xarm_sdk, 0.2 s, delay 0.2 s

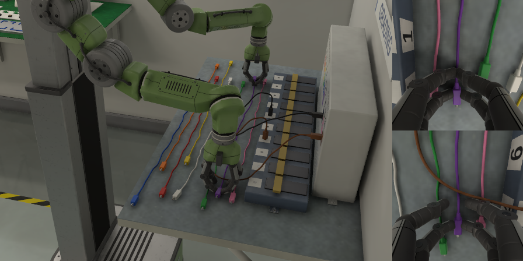R 421 -221 16, 0 0 -100, 100 0 0, 22, tips 19 -19 146, 18 19 147, -18 11 145, -18 -10 144. L 427 415 16, 0 1 -100, -100 -9 0, 0, tips 18 2 146, 18 -7 146, -18 -12 146, -18 10 145. Base. Camera 566 -1161 816, -19 81 -55, 97 24 2
right.set_servo_cartesian([421.0, -220.9, 16.4, -179.9, 0.2, 90.2])
right.set_gripper_position(147)
right.move_thumb(18.5, -19.2, 146.4)
right.move_index(18.4, 18.6, 146.6)
right.move_middle(-18.4, 11.2, 144.9)
right.move_ring(-18.4, -10.4, 144.4)
left.set_servo_cartesian([427.4, 414.6, 16.1, 180.0, 0.6, -84.9])
left.set_gripper_position(0)
left.move_thumb(18.4, 1.6, 145.9)
left.move_index(18.4, -6.8, 146.3)
left.move_middle(-18.4, -11.7, 145.8)
left.move_ring(-18.4, 9.9, 145.2)
base.move(0.0, 0.0, 0.0)

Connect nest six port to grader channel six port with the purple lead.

right.set_servo_cartesian([421.1, -220.8, 16.3, -179.9, 0.2, 90.2])
right.set_gripper_position(150)
right.move_thumb(18.5, -19.3, 146.3)
right.move_index(18.4, 19.2, 146.8)
right.move_middle(-18.4, -38.1, 101.5)
right.move_ring(-18.4, 37.7, 103.4)
left.set_servo_cartesian([427.5, 414.6, 15.9, 180.0, 0.6, -84.9])
left.set_gripper_position(18)
left.move_thumb(18.3, 19.6, 147.0)
left.move_index(18.4, -18.8, 147.2)
left.move_middle(-18.4, 39.9, 99.5)
left.move_ring(-18.4, -39.4, 100.6)
base.move(-0.1, 0.0, 0.0)
